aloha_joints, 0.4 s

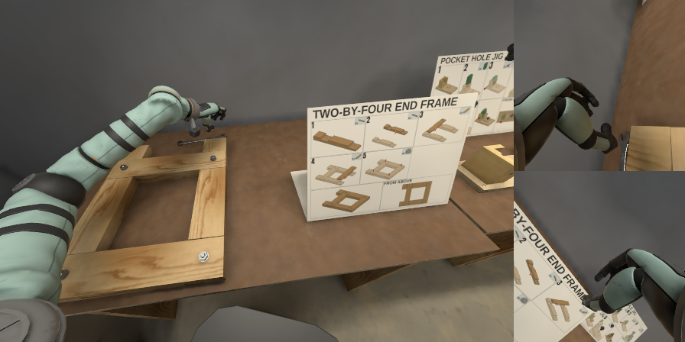R joints 120 97 -77 104 114 -73 36, 538 -322 367, 33 -6 -94, 89 35 29, 16, tips 13 19 104, 13 60 105, 5 36 62. L joints 60 63 -33 91 77 -58 19, 666 268 128, 38 1 -93, -80 50 -33, 20, tips 13 -17 90, 14 -61 91, 5 -37 61. Torso joints 200. Base. Camera 171 17 460, 66 16 -74, 19 -98 -4
[1.047, 1.092, -0.572, 1.595, 1.349, -1.014, 0.333, 0.25, 0.013, -0.017, 0.090, 0.014, -0.061, 0.091, 0.005, -0.037, 0.061, 2.099, 1.701, -1.345, 1.819, 1.992, -1.271, 0.635, 0.20, 0.013, 0.019, 0.104, 0.013, 0.060, 0.105, 0.005, 0.036, 0.062, 0.200, 0.000, 0.000, 0.000]

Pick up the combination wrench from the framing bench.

[1.086, 1.032, -0.577, 1.443, 1.126, -1.199, 0.839, 0.21, 0.013, -0.019, 0.090, 0.014, -0.060, 0.091, 0.006, -0.037, 0.063, 2.099, 1.700, -1.345, 1.819, 1.992, -1.270, 0.634, 0.20, 0.013, 0.019, 0.104, 0.013, 0.060, 0.105, 0.005, 0.036, 0.063, 0.200, 0.000, 0.000, 0.000]
